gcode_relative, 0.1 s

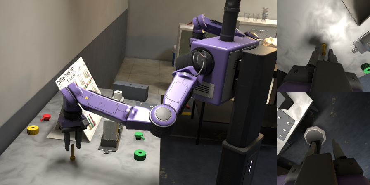R 340 -269 263, 0 0 -100, -2 -100 0, 52. L 313 636 62, 0 0 -100, -36 -93 0, 32. Base. Camera -546 1337 705, 58 -73 -35, -76 -64 8

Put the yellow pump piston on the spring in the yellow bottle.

T2 G91 G1 X-0.2 Y-0.3 Z-1.4
